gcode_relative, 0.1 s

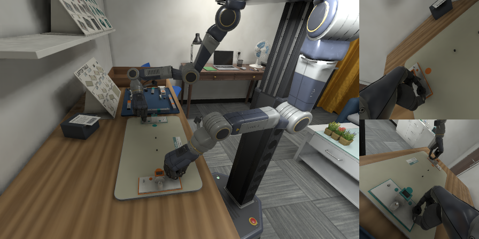R 456 -313 833, -1 0 -100, 6 100 0, 9, tips 15 30 124, 15 63 125, 7 44 66, -9 40 59, -21 40 53. L 452 111 835, 0 0 -100, -96 27 0, 9, tips 15 -30 124, 15 -64 125, 7 -44 66, -9 -40 59, -21 -40 53. Base. Camera 630 470 1298, -39 -77 -51, -91 42 5

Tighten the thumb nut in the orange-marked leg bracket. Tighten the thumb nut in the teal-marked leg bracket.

T1 G91 G1 X0.0 Y0.0 Z0.0 A0.0 B-0.2 C-12.8 S0.0
T1 M100 (thumb) 0.4 1.2 -0.8
T1 M100 (middle) 0.0 0.0 -1.4
T1 M100 (little) -0.2 0.5 -1.0
T2 G91 G1 X0.0 Y-0.1 Z-0.3 A-0.1 B0.1 C-11.4 S0.0
T2 M100 (little) -0.2 -0.3 -1.2
